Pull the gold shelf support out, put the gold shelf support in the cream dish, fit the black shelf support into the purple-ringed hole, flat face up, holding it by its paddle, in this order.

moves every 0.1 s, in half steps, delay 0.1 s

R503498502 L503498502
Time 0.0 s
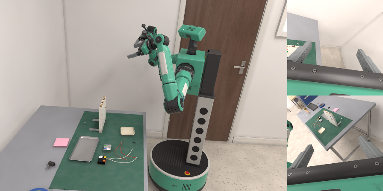C525 R503604741460545420419523553110e541661829 L488587613420545540527467591110e556643551

R503494502 L503494502
R503484502e500486500 L503482502e500484500
R504468501e501472498 L504466501e500470500
R504454501e501458498 L504454501e500456500
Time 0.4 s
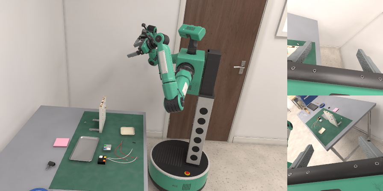C525 R503601741460545420419523553110e541657829 L488584613420545540527467590110e556639551

R503446502e498450499 L503446502e501448498
R503442502e496446499 L503440502e501440498
R503448502e497452500 L503446502e501448498
R503456502e500458500 L503456502e500456500
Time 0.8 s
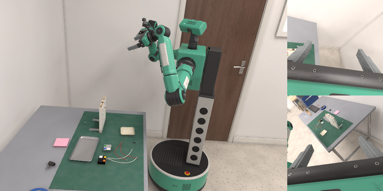C525 R504590741460545420419523553110e540646829 L488572613420545540527467590110e556628551

R502456501e500460500 L503456502e500458500
R502454501e498458499 L503454502e500456500
R504458501e501462498 L504458501e500460500
R506458502e501462498 L504456501e500458500
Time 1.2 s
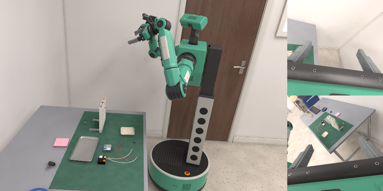C525 R503581741460545420419523553110e540637829 L488564613420545540527467590110e556619551

R503458502e503462500 L503458502e500460500
R503468502e506470502 L505468504e499470502
R503484502 L503482502
hold
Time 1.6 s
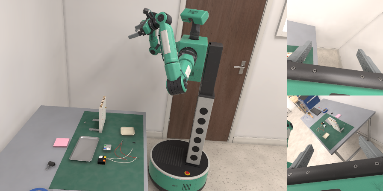C525 R504574741460545420419523553110e541631829 L488557613420545540527467590110e556613551

hold
L503496502
hold
hold
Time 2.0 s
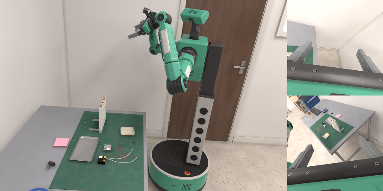C525 R503574741460545420419523553110e541631829 L488557613420545540527467590110e556613551

B500502500
B499506501
B498511502
B498517503
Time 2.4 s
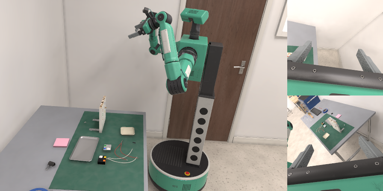C525 R503574739461545420419523553110e540631826 L488557611420545540527467591110e556613549

B497523504
B496529505
B495534506
B495539507
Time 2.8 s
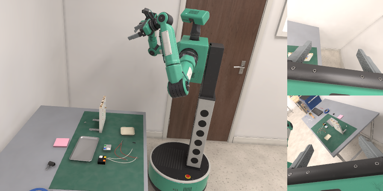C525 R501574725462545419418523552110e537631814 L488557597419545539525467591110e557613536

B494543508
B493547509
B492552509
B492557510
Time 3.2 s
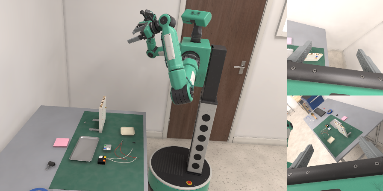C525 R499574703464545418417523550110e533631792 L489557574418545537523467592110e559613515

B492560511
B491563511
B490566511
B490568512
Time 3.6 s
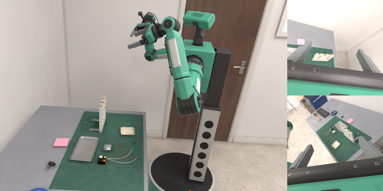C525 R496574672466545417415523547110e527631762 L490557543417545534520467592110e563613486

B490570513
B490572513
B489574513
B489573513
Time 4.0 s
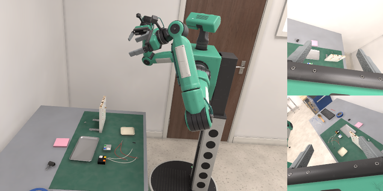C525 R495574637470545416413523544110e522631728 L494557508416545531517467593110e568613454

B489574513
B489574513
B489573513
B490571513
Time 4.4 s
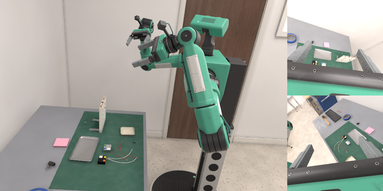C525 R495574600473545415412523541110e519631694 L499557472415545528513467593110e575613421

B490572513
B490570512
B490566512
B490564512
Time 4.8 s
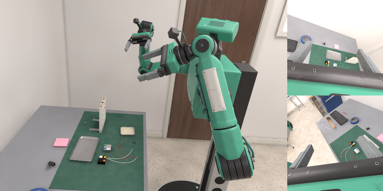C525 R496574566476545414410523537110e516631660 L504557438414545525510467594110e583613390

B491561511
B492558510
B493553509
B493549509
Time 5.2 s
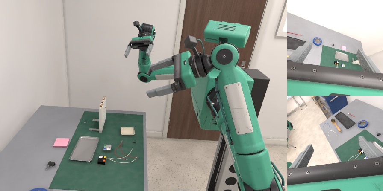C525 R498574538479545413409523535110e515631632 L510557410413545522507467594110e590612364

B494545508
B494541507
B495536506
B496530506
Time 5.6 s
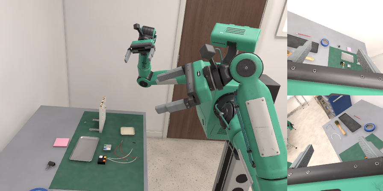C525 R500574518480545413408523533110e515631613 L515557390413545520505467594110e596612346

B497525505
B497520503
B498514502
B499508502
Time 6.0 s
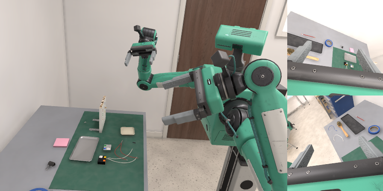C525 R501574508481545413408523532110e515631603 L517557380413545519504467594110e599612337

hold
hold
R500508513500502500460 L498510509498500499460
R497518518503506500460 L494528511500500497460
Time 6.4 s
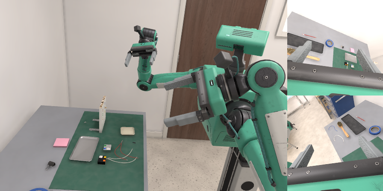C525 R501575508481545413408523532107e516631602 L517558380413545519503467594106e599613336

R494526525503510500460 L487554518498502496460
R492534531504512498460 L479574525498502493460
R489546544506514499460 L473592533497504490460
R485556554506518499479 L471598536494504491475
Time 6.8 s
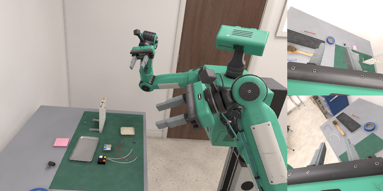C525 R498582514474548416411523540026e521636609 L513573384415550520503468595030e598622338

R483562560507520498500 L473604537494504491500
R485564561507520498500 L474604535496502489500
R485564561508520499500 L472602534496502489500e514532508
R482564561508522499500 L471602533496504489500e518524506
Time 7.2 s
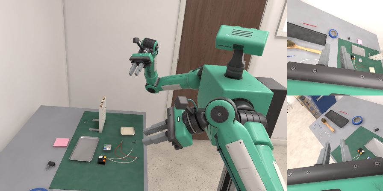C525 R494596526463552423419522554024e533643621 L506595391420556519503472596024e599632340

R483562560507522498500 L472602534497504490500e515518506
R483564560507522498500 L472604534497504490500
R484564562508520499500 L471602536494502491500
R484562562510520497500e564524535 L471600536494502491500
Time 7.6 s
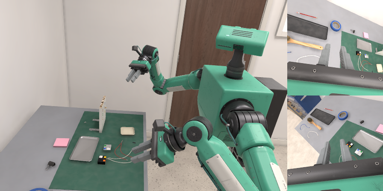C525 R490610539452556432428520567024e547649630 L499618398424563520504474597024e602635341

R485562561507520498500 L473600540496504489500
R483564560507522498500 L475598544496504489500
R484560558507520498500 L480590547496504489500e464458491
R487556555507518498500 L483582550496504489500e449504505
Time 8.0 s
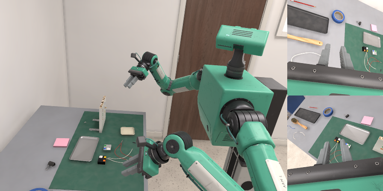C525 R486623551444560443440518578024e561653636 L493639408430569519505477597024e599628339

R485558556508520499500 L483582557494504488500e432558524
R484560558508520499500 L483580567495504486500
R483562560508522499500 L486578579494504485500
R485564561507522498500 L490572587494504485500
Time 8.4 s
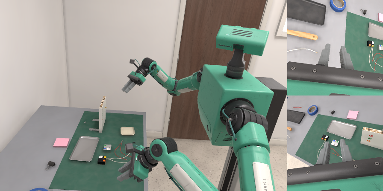C525 R482636563438564455452514586024e573655640 L489657421438576518505481598024e584644347

R486562562507520498500 L494564592494506485500
R486562562507520498500 L497558595494506485500
R485562561508522499500 L502552598494506485500
R485562561508522499500 L505544601494504485500
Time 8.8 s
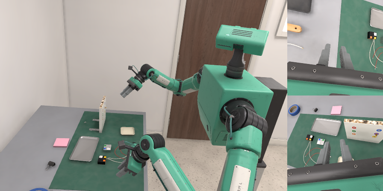C525 R478650576433567468466511593024e583656642 L488670441448584517507485599024e567660363

R486562559507520498500 L509536606492504484500
R486560559507520498500 L510530607492506484500
R485562561508522499500 L512526608495506484500e419514582
R486560559508522499500 L515522608495506484500e412482564
